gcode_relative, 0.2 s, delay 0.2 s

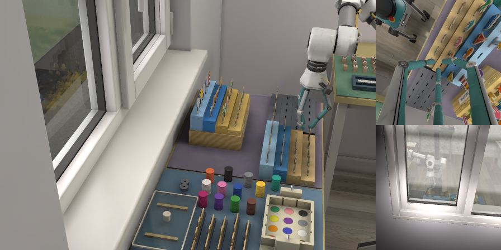R 505 -3 73, 2 2 -100, 99 11 2, 22, tips 0 -17 199, 15 9 199, -15 9 200. Base. Camera 453 1395 937, 26 -80 -54, -95 -31 0

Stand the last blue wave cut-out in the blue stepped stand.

G91 G1 X25.6 Y-34.5 Z2.7 A0.0 B0.0 C0.0 S21.8
